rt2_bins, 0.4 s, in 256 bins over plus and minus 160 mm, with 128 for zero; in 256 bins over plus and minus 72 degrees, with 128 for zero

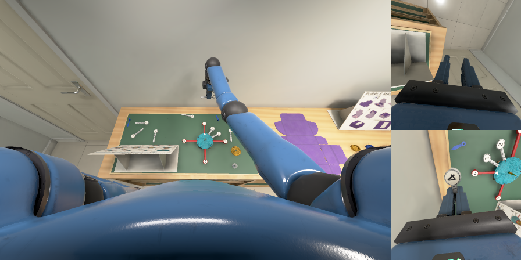R 707 -91 250, 0 0 -100, -99 -12 0, 10. L 201 571 313, 14 42 -90, -8 91 41, 28. Base. Head 0 62. Camera 97 -2 909, 47 0 -88, 0 -100 0

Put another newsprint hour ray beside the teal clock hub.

0 128 128 128 128 128 128 255 128 128 128 128 128 128 180 126 130 128 128 128
